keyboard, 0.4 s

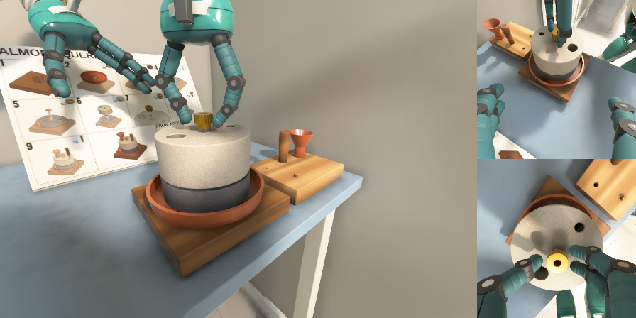R -51 48 292, 0 100 0, 99 0 -17, 34, tips 0 -26 146, 12 24 146, -12 25 147. L -208 12 356, 62 74 -26, -39 1 -92, 126, tips 0 76 146, 12 -74 147, -12 -75 146. Base. Head 8 22. Camera 1006, 0 37 93, 100 0 0

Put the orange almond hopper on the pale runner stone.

R> d7 r38 s1 L> d31 f3 w7 k1 q5 j4 x21 thumb 0 -15 0 index 0 15 0 middle 0 17 0
